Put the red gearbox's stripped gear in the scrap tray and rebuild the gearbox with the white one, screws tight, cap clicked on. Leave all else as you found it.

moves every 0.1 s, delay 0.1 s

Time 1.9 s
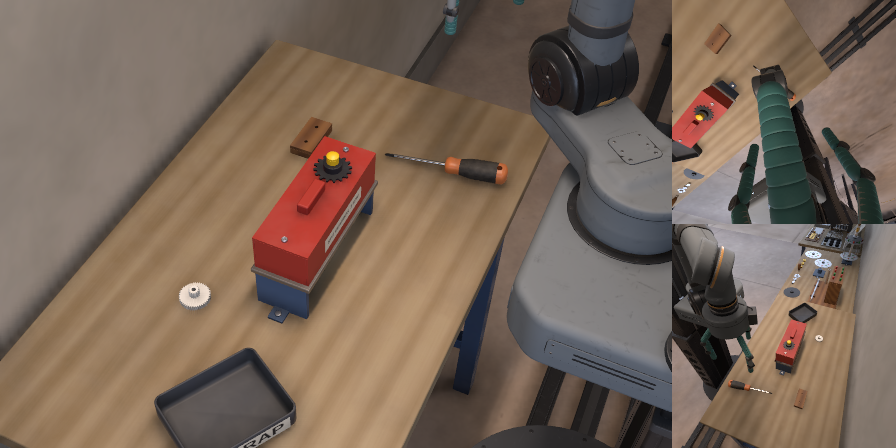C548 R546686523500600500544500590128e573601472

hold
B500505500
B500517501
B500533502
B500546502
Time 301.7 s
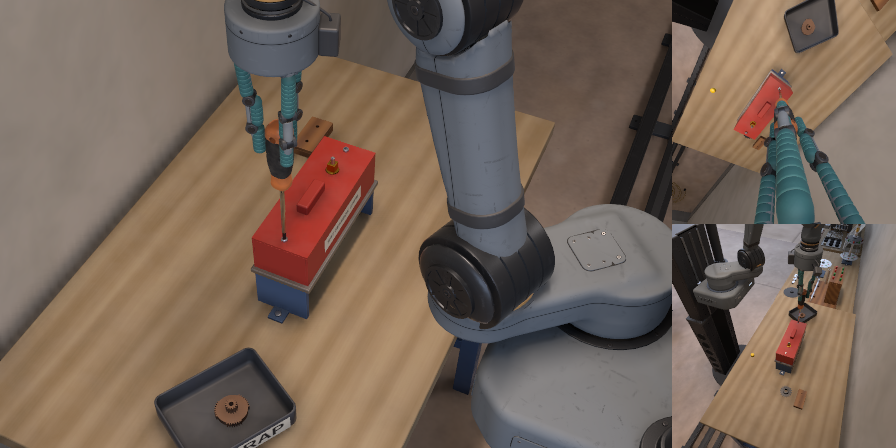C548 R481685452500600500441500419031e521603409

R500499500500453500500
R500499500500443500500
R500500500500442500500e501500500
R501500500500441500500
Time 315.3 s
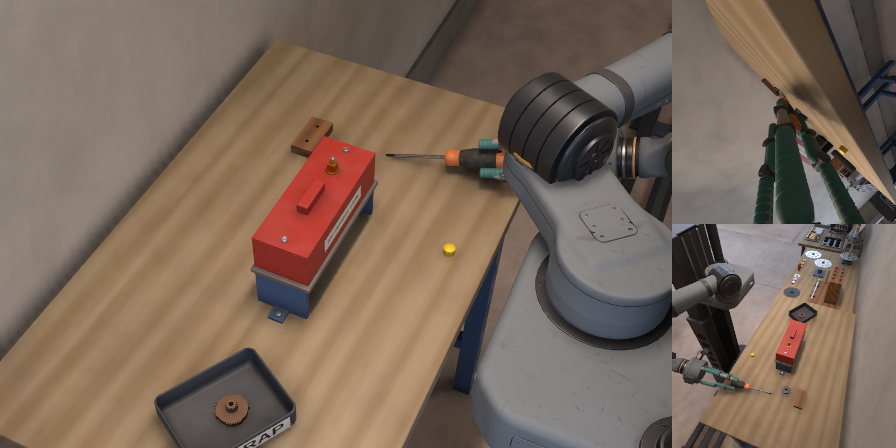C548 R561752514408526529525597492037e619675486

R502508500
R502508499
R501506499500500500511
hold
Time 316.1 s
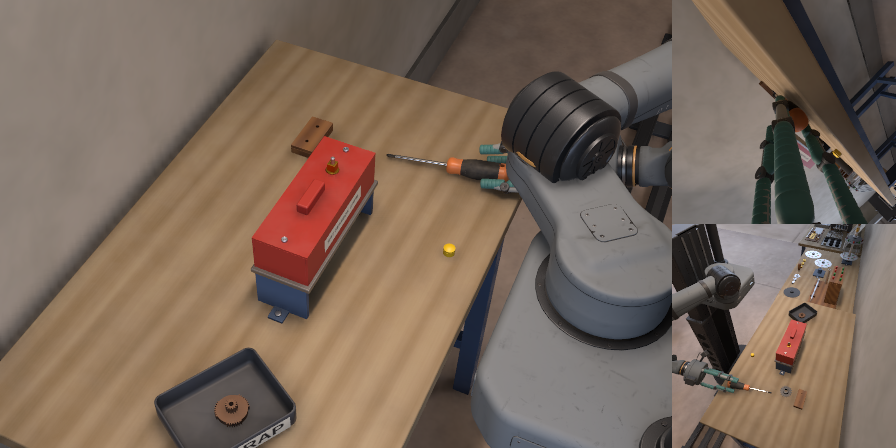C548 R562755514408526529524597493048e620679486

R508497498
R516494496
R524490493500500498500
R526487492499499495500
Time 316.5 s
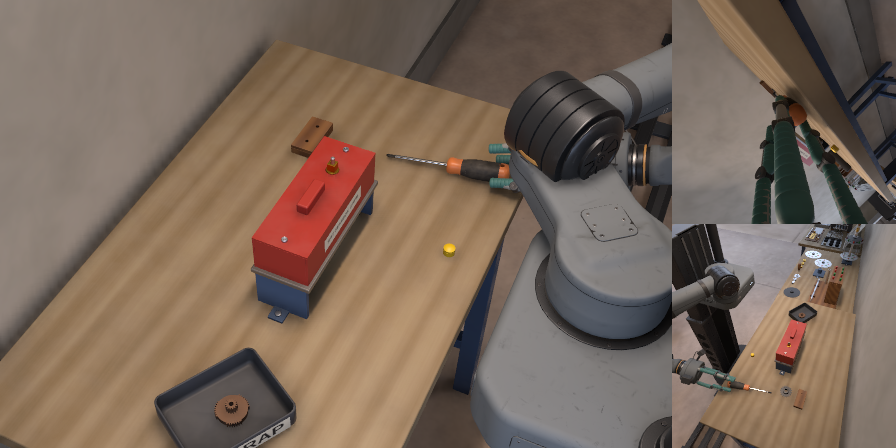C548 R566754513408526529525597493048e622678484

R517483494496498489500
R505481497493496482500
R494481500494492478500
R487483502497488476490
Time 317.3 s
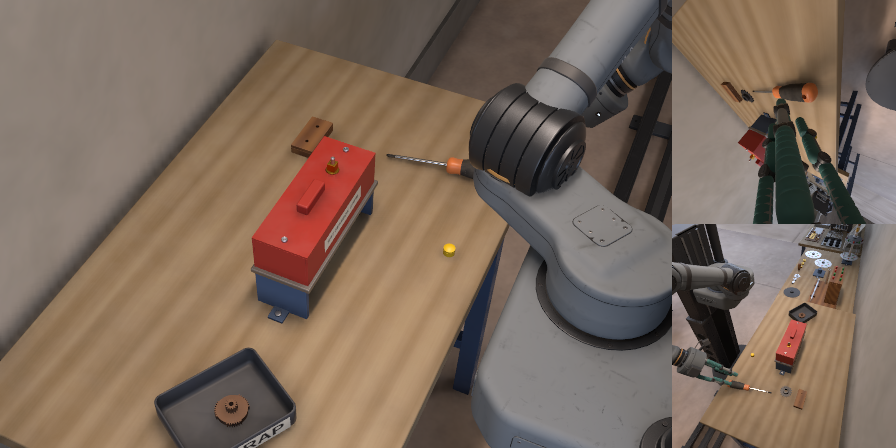C548 R560743513432573504573567512038e594640486

R448504510516464482500
R449501510516464482500
R449498511515464483500
R450496511514463483500
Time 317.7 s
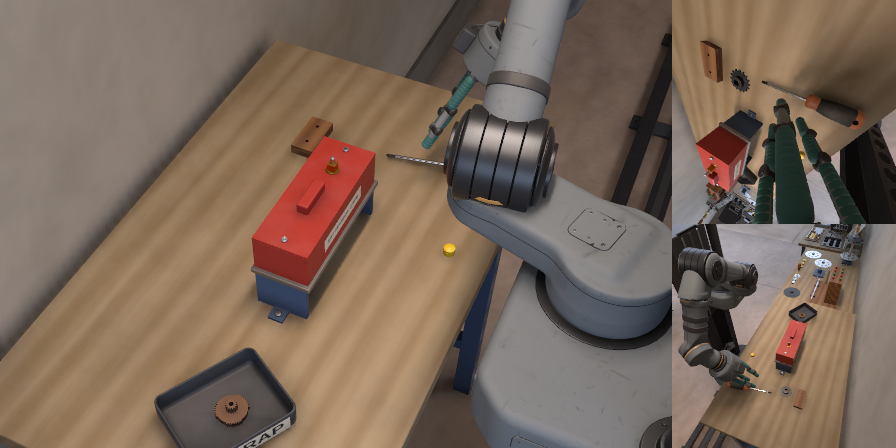C548 R538744517457590492566537565038e563632488

R450493511513462484500
R450491511512463484500
R453491511511465485500
R458493510510468486500
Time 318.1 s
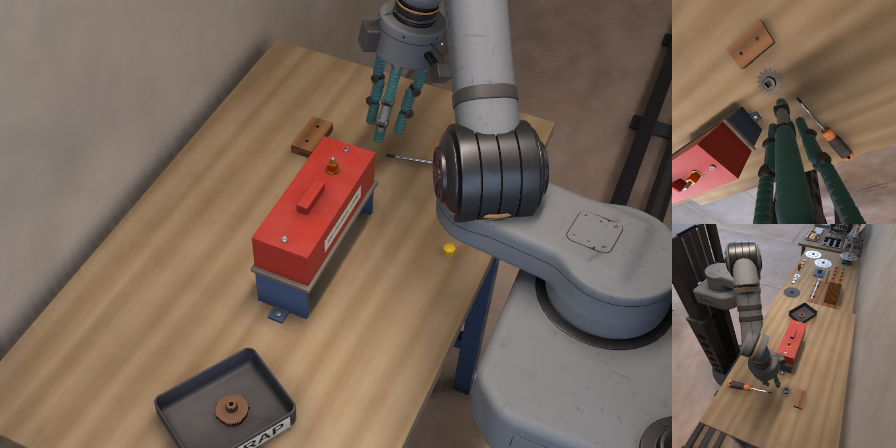C548 R516740523486599493523510597038e535629484

R470503507507477490500
R482513504504486495500
R493519503502494498500
R499518502
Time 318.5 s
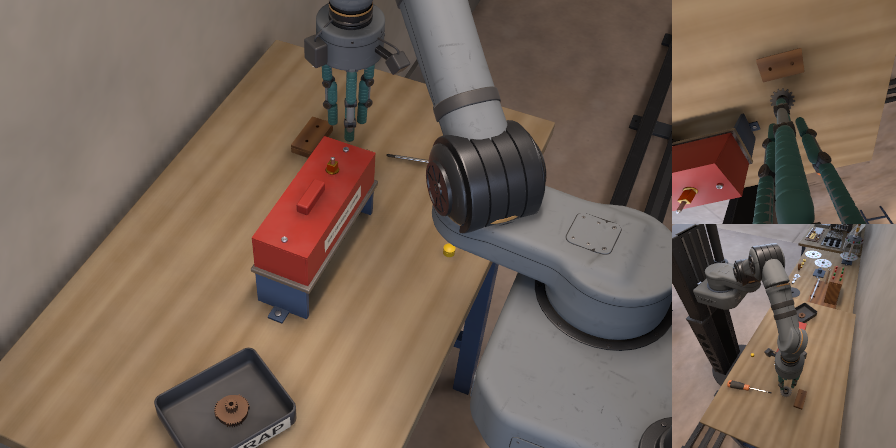C548 R504744526500600500493500600038e518634482

R500511500
hold
hold
hold
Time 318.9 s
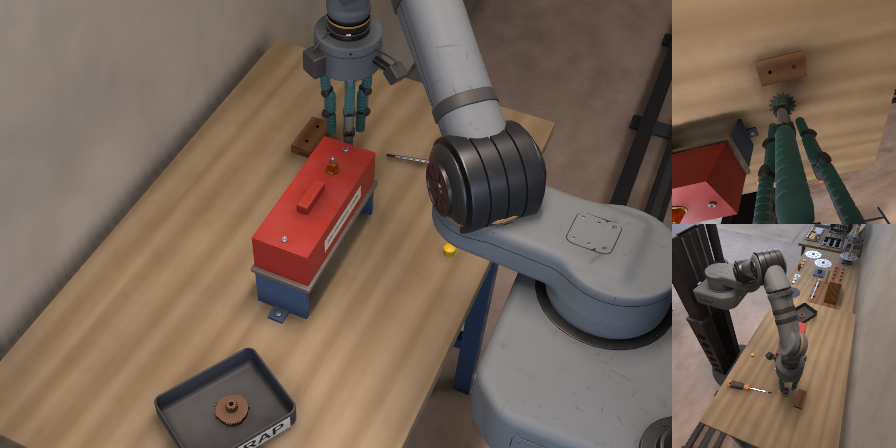C548 R504747526500600500493500600038e518635483

hold
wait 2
R501506500
R501512500
R501519500
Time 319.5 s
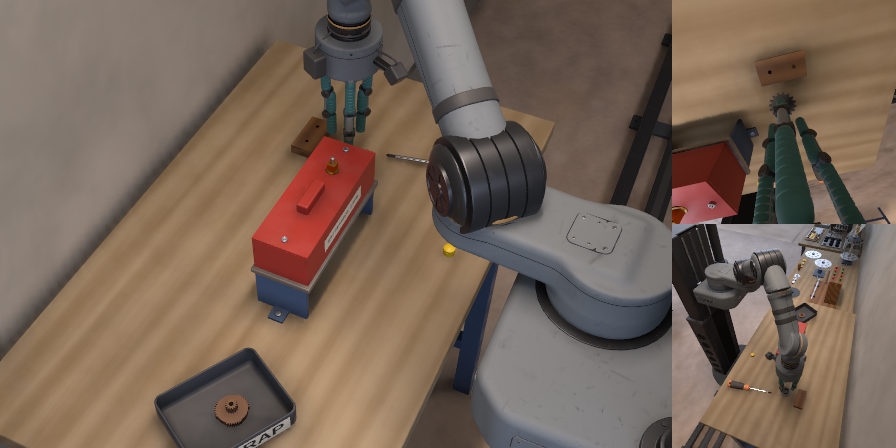C548 R504749526500600500493500600038e518637484

R501524500
R501520500
R500512500501500500482
R500506500
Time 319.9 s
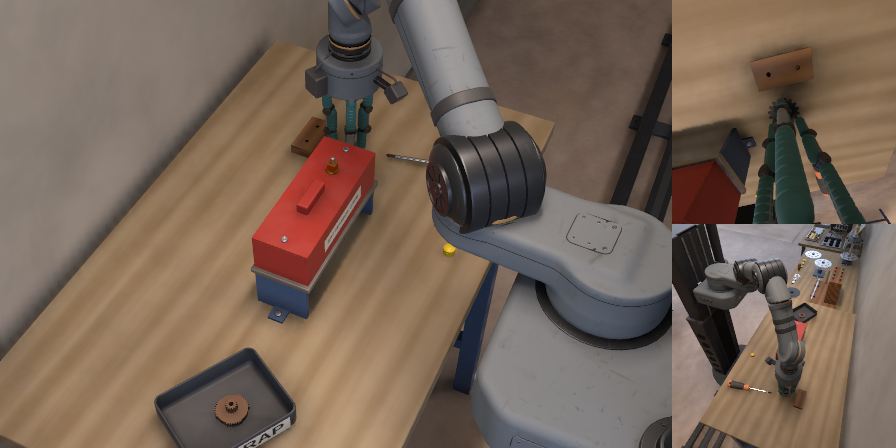C548 R504757526500600500493500600038e517641486

hold
R500501500
hold
hold
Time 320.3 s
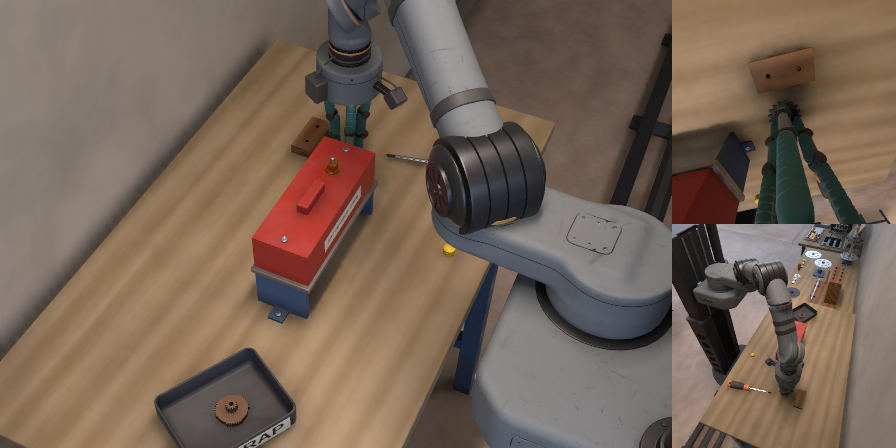C548 R504758526500600500493500600026e517642486

hold
R500500500500500500490
hold
hold
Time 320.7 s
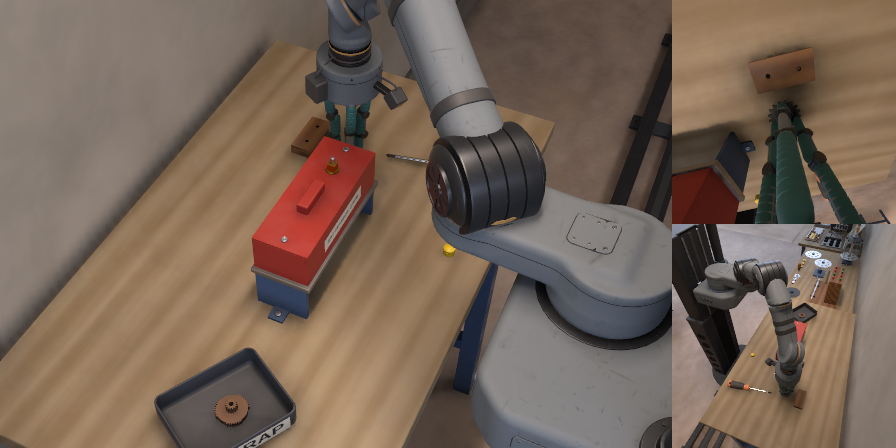C548 R504758526500600500493500600026e517642486

R500494500
R500485498
R499474492
R498466486
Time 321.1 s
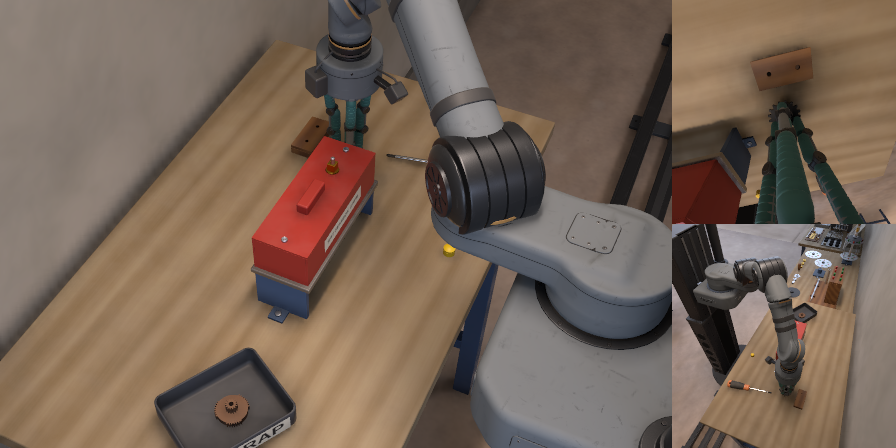C548 R504754525500600501493499600026e517640485

R497460479e500471473
R496458475499501500500e500472468
R496458473e501471468
R496458473499501499500
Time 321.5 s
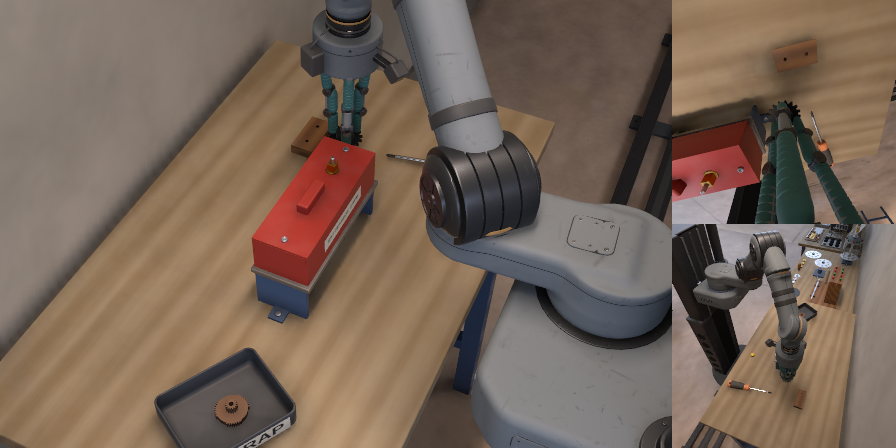C548 R503737516499600501494499600026e518627473

R496460473
R495464470499501499500
R494471464
R494478459499501500500
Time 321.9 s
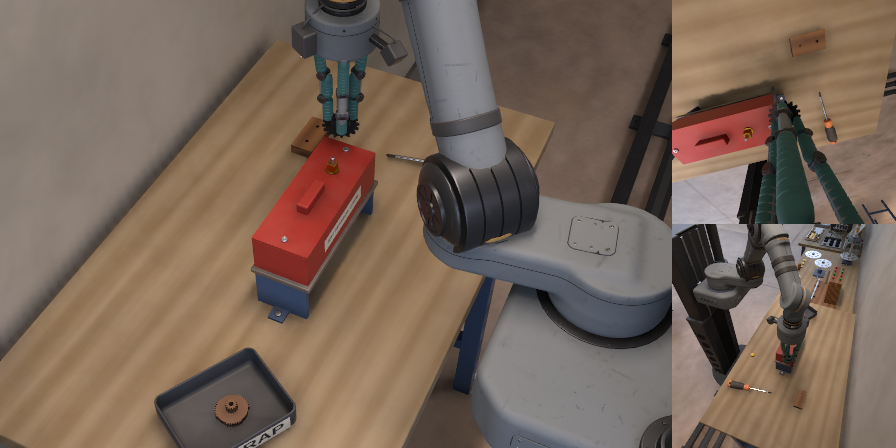C548 R501720503500600501495499600026e519615458

R494486461
R495492467499501500500
R497502478499501499500
R498511489
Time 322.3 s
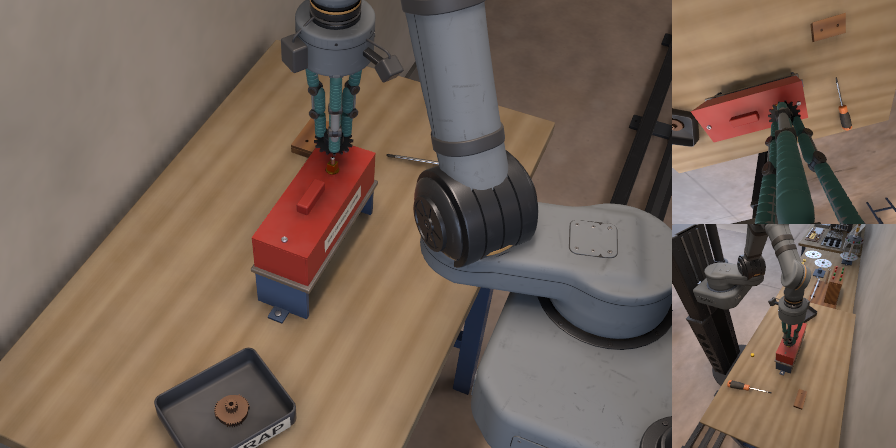C548 R498715486500600501497499600026e519608442

R499515496
R500514499
R500508500
R500503500
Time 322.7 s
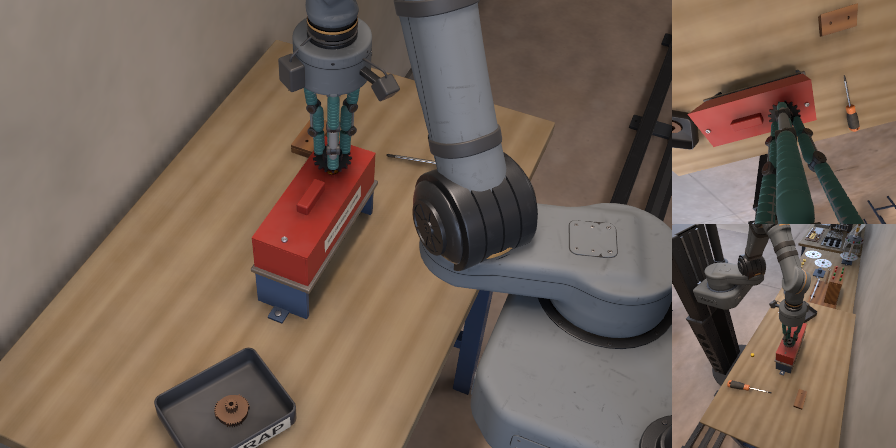C548 R498721485500600500497500600026e518610444

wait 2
R500499500
hold
R500500500
R500502500
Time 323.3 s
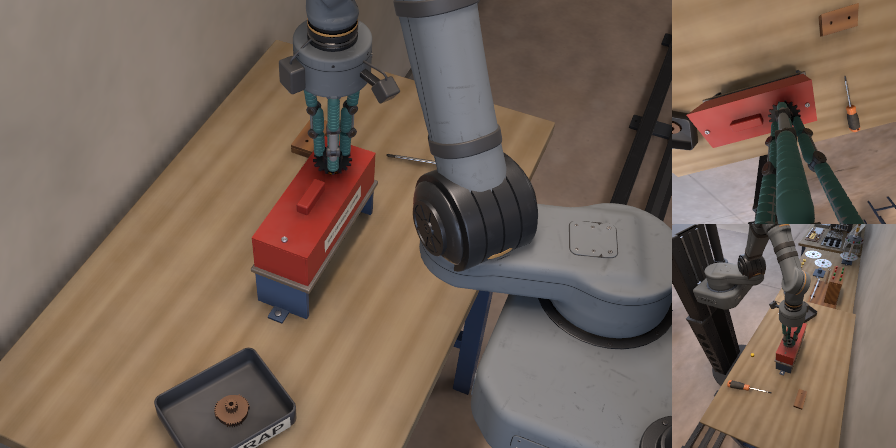C548 R498721485500600500497500600026e518610444

R500504500
R500505500
R500505500
R500505500
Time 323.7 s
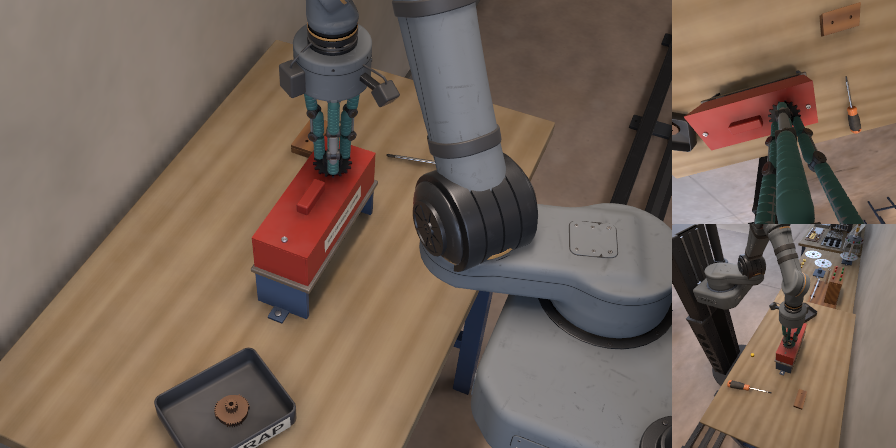C548 R498723485500600500497500600026e517610445

R500505500
R500505500
R500505500
R501503500
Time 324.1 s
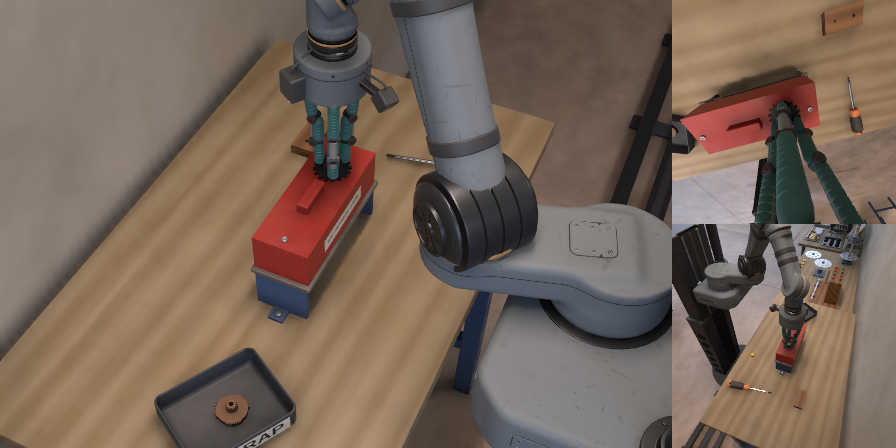C548 R498725485500600500497500600026e517611446

R500500500
hold
hold
hold
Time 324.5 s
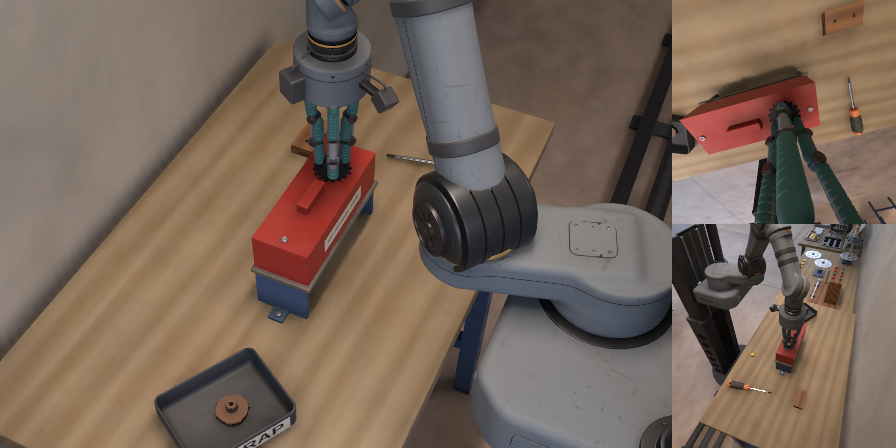C548 R498725485500600500497500600026e517611446

hold
hold
R500500500500500500512
hold
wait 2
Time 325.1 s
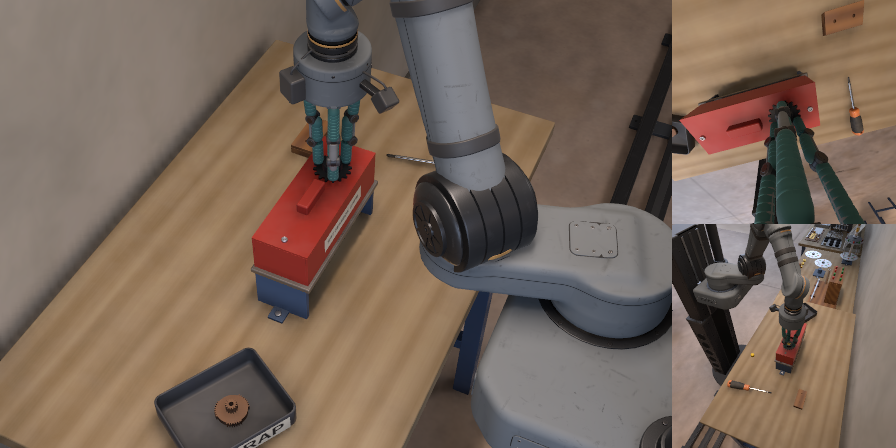C548 R498725485500600500497500600033e517611446

hold
R501495500
R501487500500500500490
R502481499
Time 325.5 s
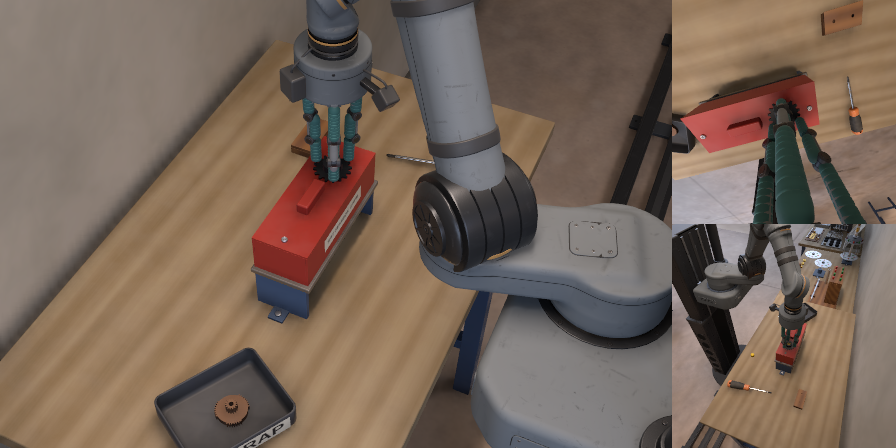C548 R498723485500600500497500600038e517611446

R506478498
R515485496
R528498494
R538511491499499500500
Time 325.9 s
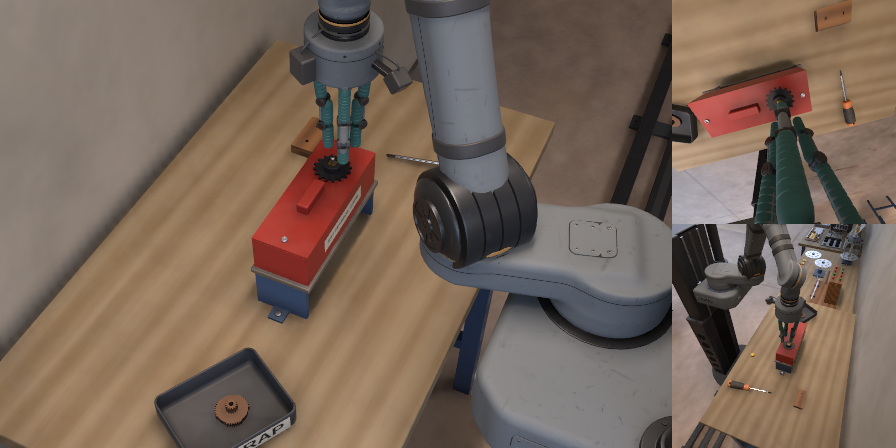C548 R505717483500600500497500600028e523607440

R543521490
R544527490500499500500
R543530490500499499500
R542532489500499499500e514508517
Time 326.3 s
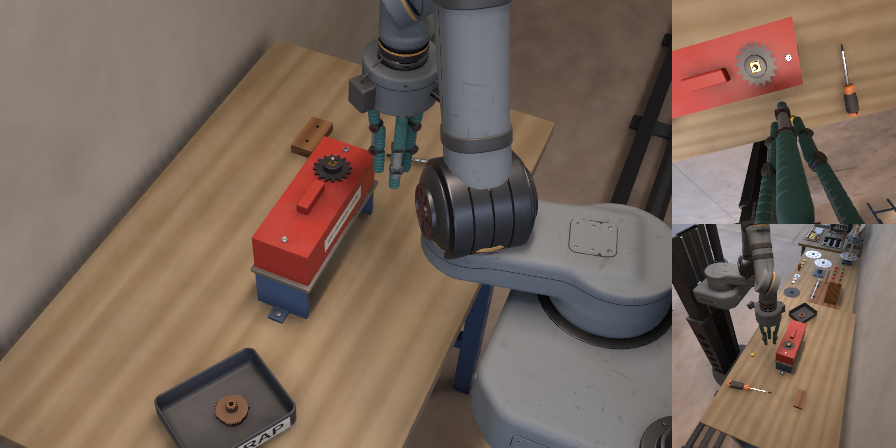C548 R521726479499600500495500600028e528606442

R542532489500499499500e516513515
R537531490e517517516
R529530492500499499500e515519515
R518527496
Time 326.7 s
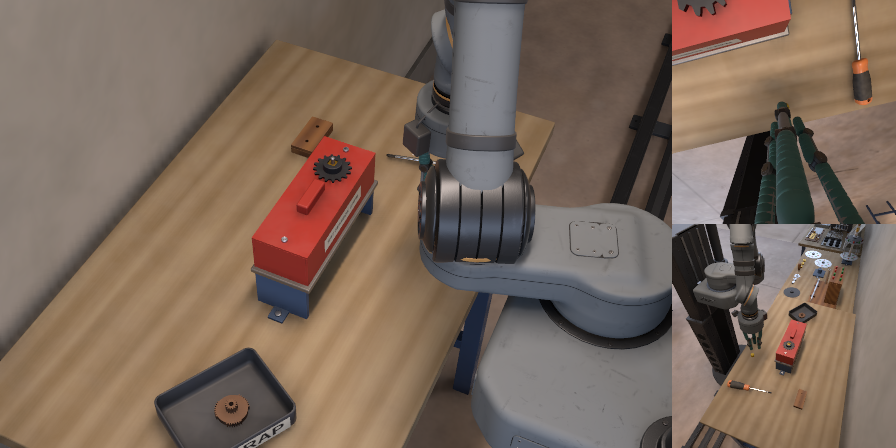C548 R538740475499600500494500600028e536611450

R507522499
R501514500
hold
hold
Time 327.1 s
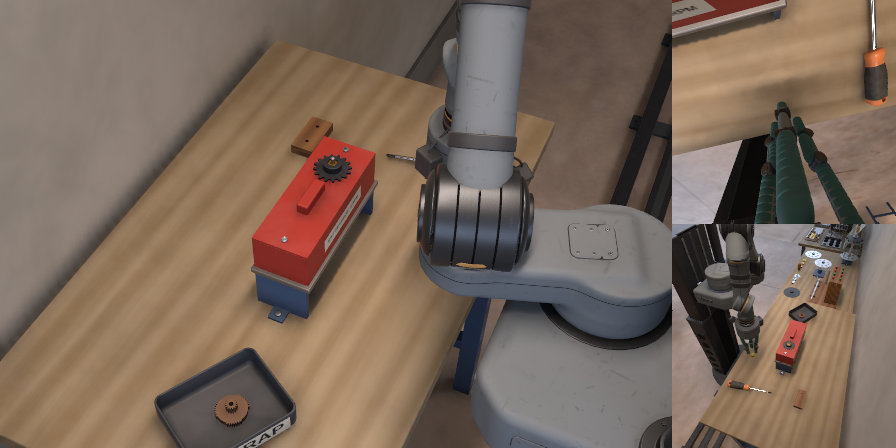C548 R541748474500600500493500600028e539618456

hold
hold
hold
hold
R500506500
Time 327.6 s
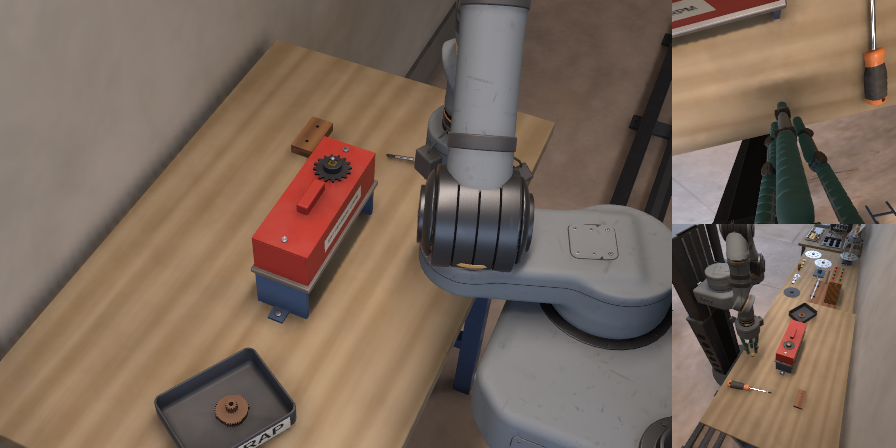C548 R541748474500600500493500600028e539618456

R501512499
R501519499
R500524500
R500520500
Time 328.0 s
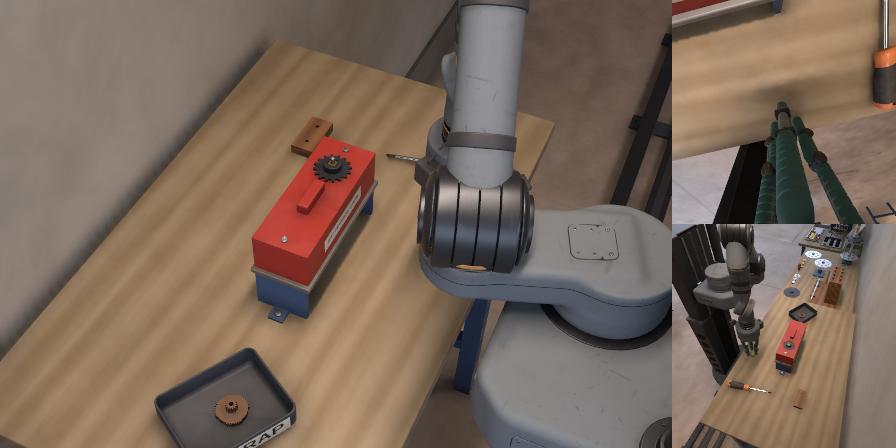C548 R541756474500600500493500600028e540625462

R500512500500500500472
R500506500
hold
R500501500
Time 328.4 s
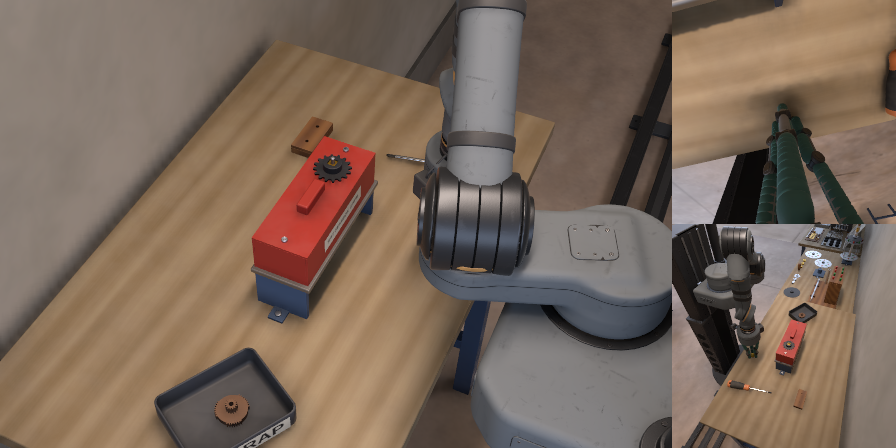C548 R541760474500600500493500600018e540628464

hold
hold
hold
hold
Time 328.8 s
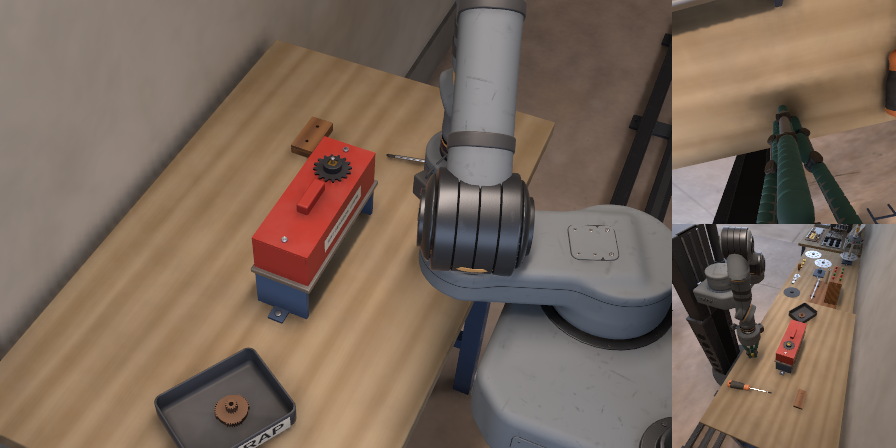C548 R541760474500600500493500600016e540628464

R500493500
R498484500e497487485
R488474503e488481477
R478468505
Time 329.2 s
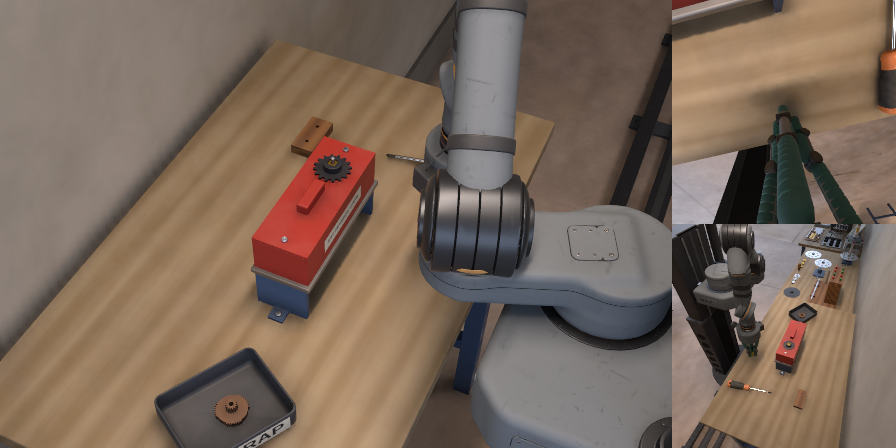C548 R540755474500600500493500600016e539625461

R470464507
R465463509
R463462509
R463462509
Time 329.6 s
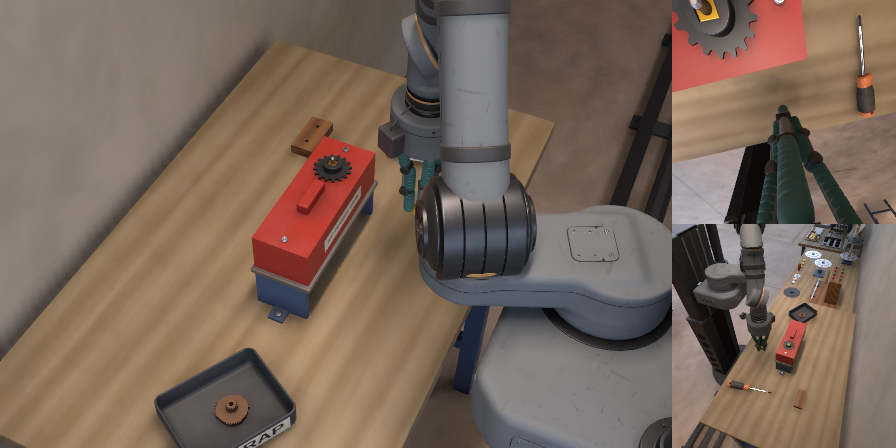C548 R527739478501600500493500600016e530615449

R463463509
R463463510
R462466510
R462471510
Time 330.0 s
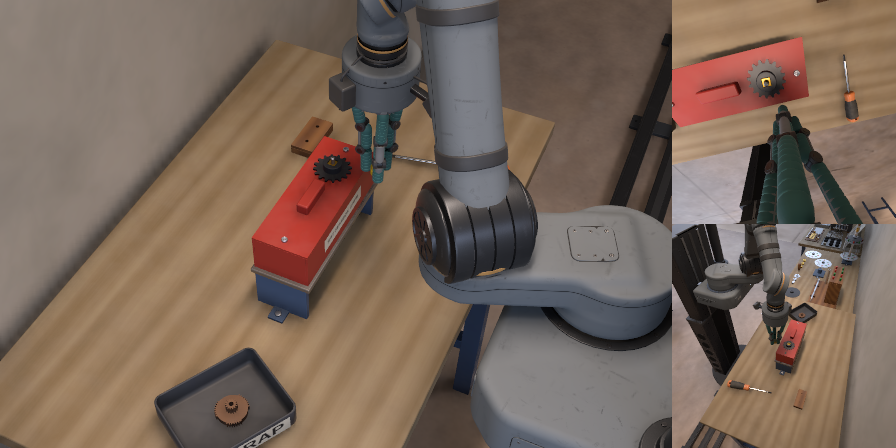C548 R511722482501600500493500600016e524609440

R467482508
R474494507
R485506505
R494514502
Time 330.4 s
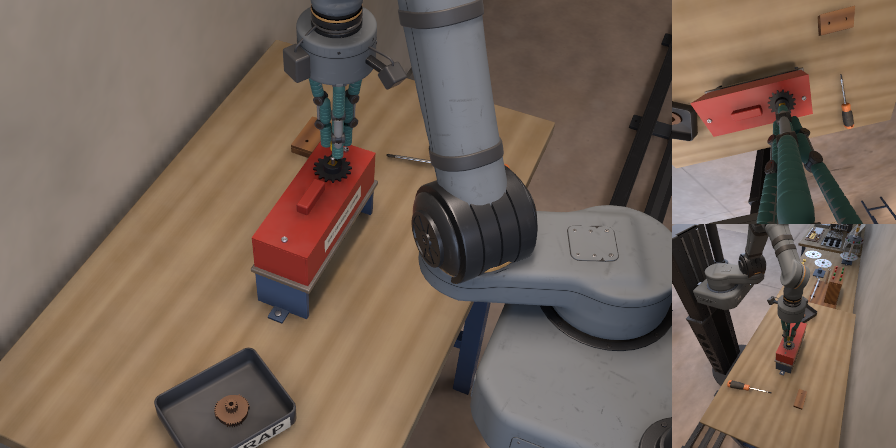C548 R498716485501600500493500600016e519610440

R499514500
R500510500
R500505500
R500502500
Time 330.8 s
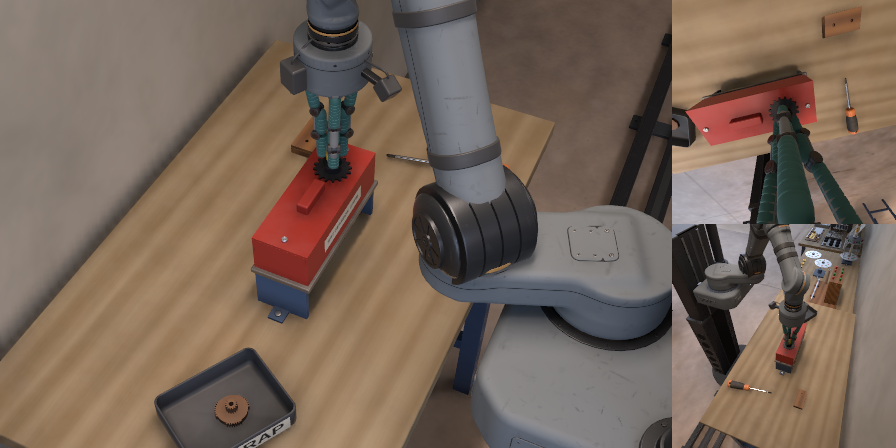C548 R498721485500600500493500600016e517612442

hold
hold
R500503500
R500507500
R500509500
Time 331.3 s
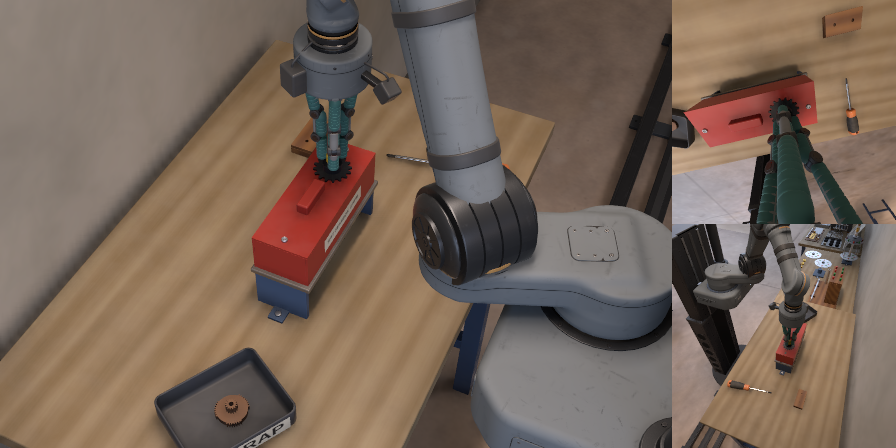C548 R498722485500600500493500600016e517612443

R500511500
hold
R500511500
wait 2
R500508500
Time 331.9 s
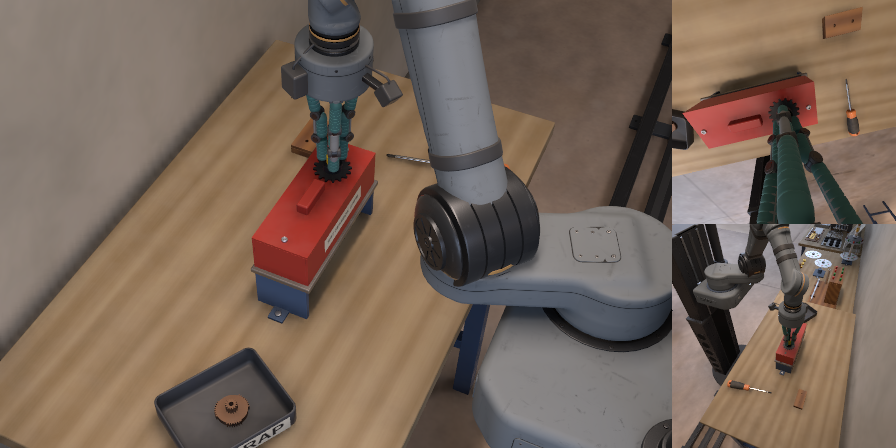C548 R498722485499600500493499600016e517612443

R500504500
R500501500
R500498500
hold
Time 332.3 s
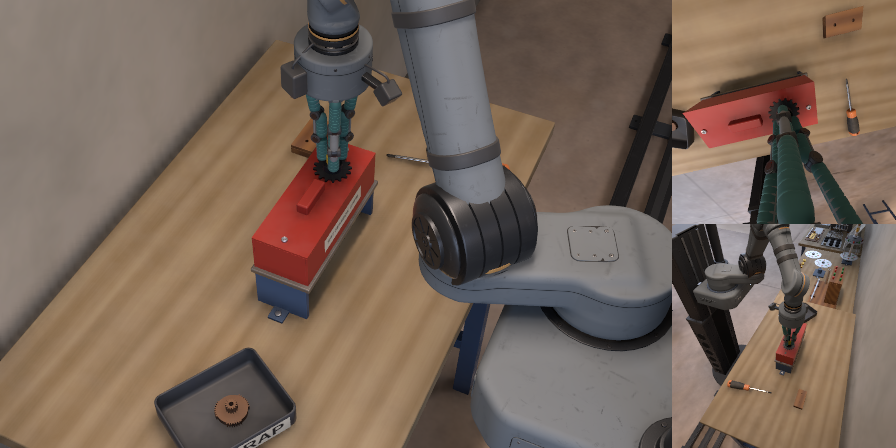C548 R498722485500600500493500600016e517612443

hold
R500500500
hold
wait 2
R500500500500500500523
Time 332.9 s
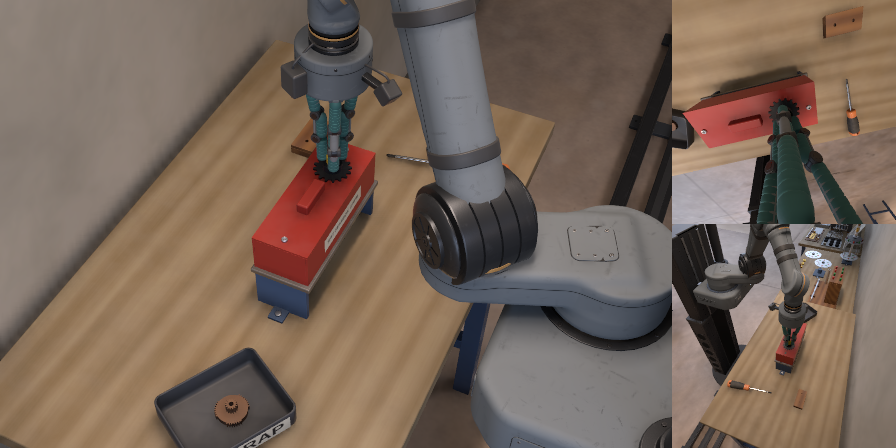C548 R498722485500600500493500600016e517612443

hold
hold
hold
hold
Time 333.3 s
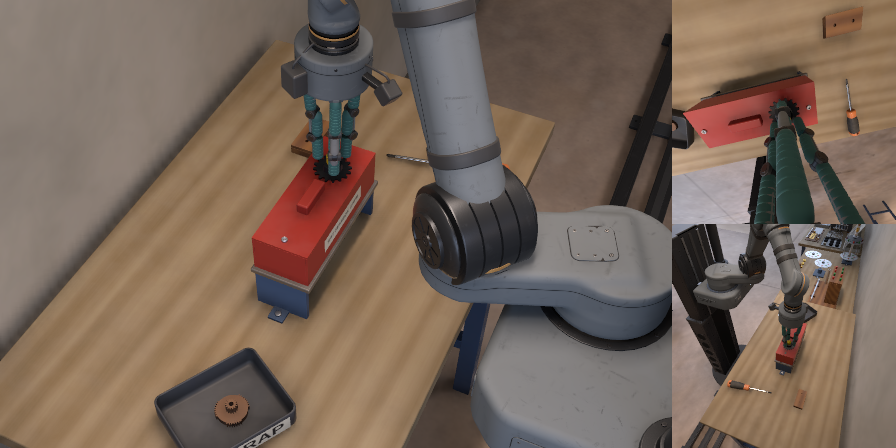C548 R498722485500600500493500600034e517612443

hold
R500499500500500500520
R500493500
R500484500
R502472499
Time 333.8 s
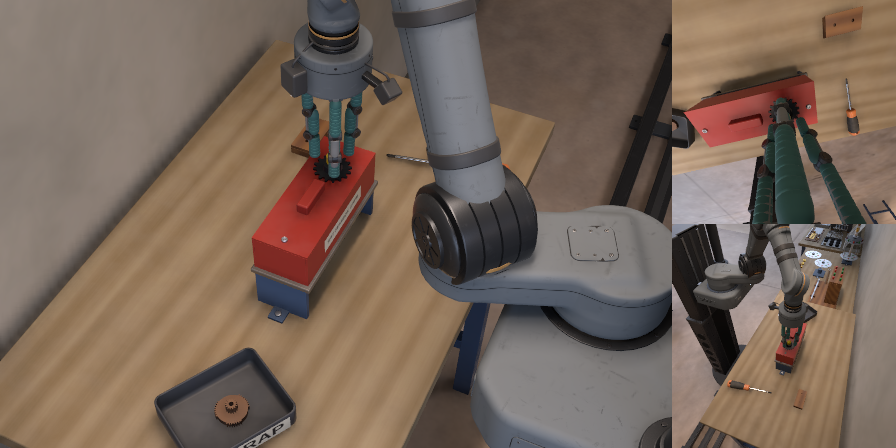C548 R498720485500600500493500600046e518611441

R506463497
R514461493
R522465490
R522474490
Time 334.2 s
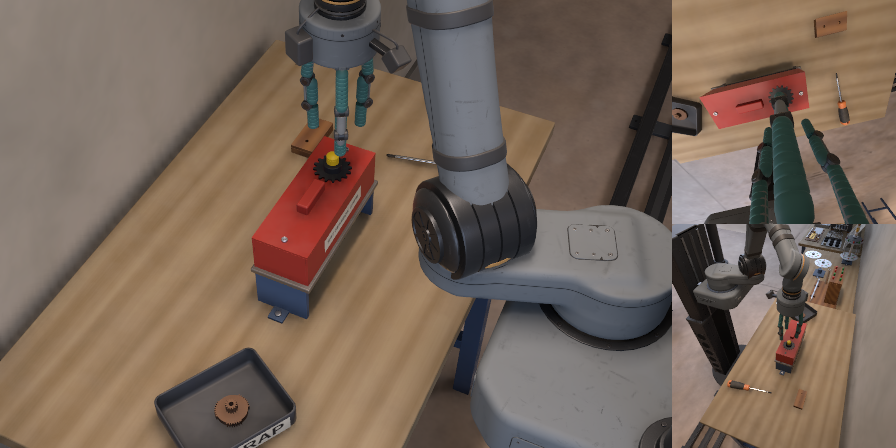C548 R502705483499600501493499600059e524605432

R517483492
R509492496
hold
hold
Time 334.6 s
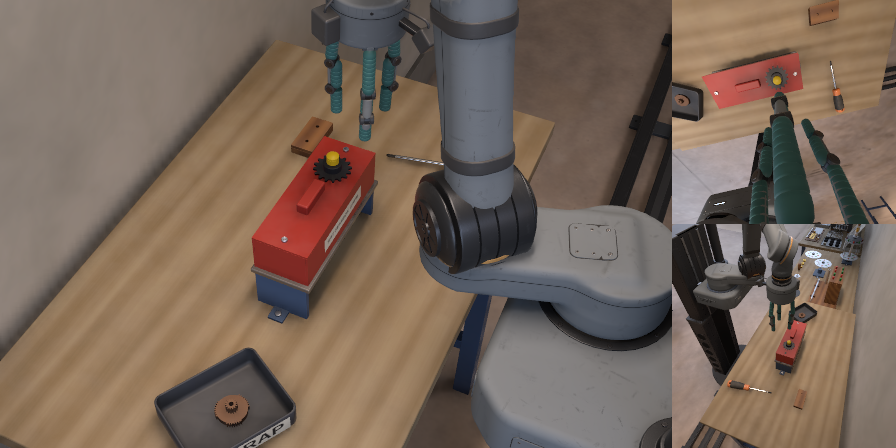C548 R508698480499600500493500600059e527603428

hold
R500500499
hold
hold
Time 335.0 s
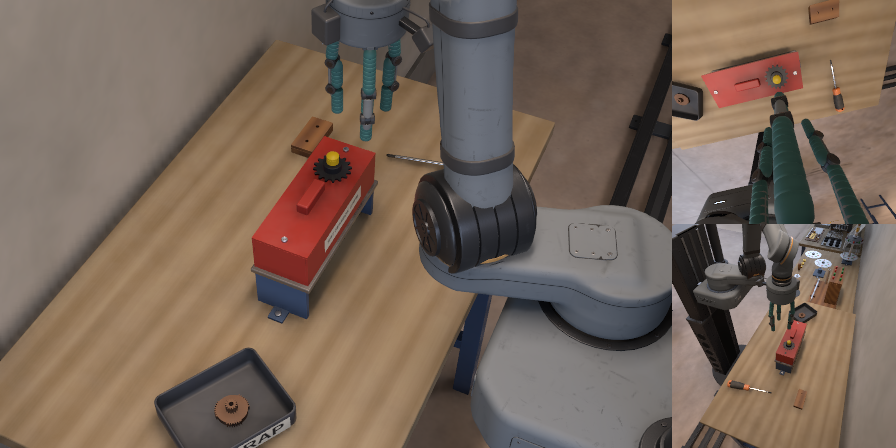C548 R508698480500600500493500600059e527603429

hold
hold
hold
hold
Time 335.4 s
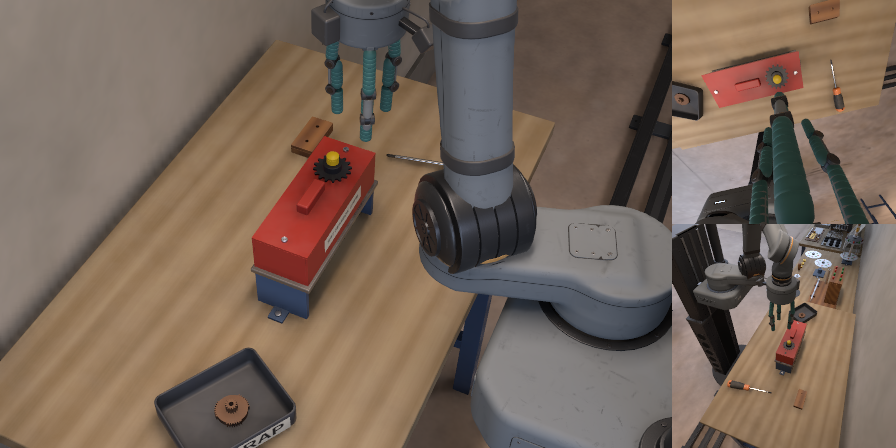C548 R508698480500600500493500600059e527603428

hold
hold
hold
hold
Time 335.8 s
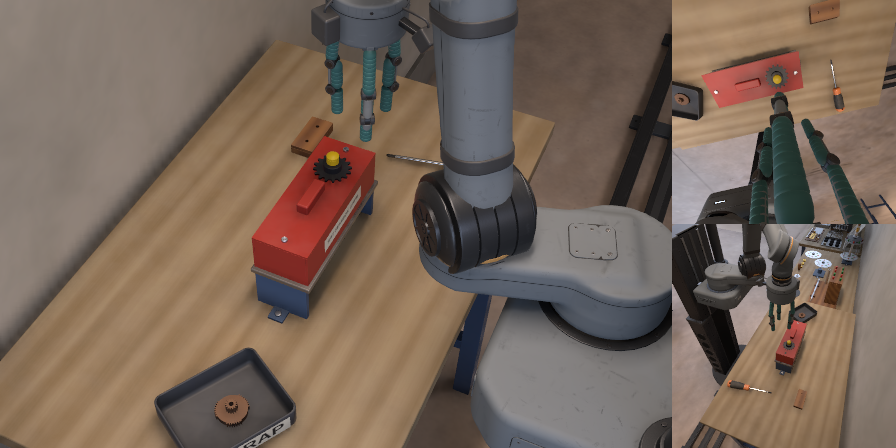C548 R508698480500600500493500600059e527603428

done
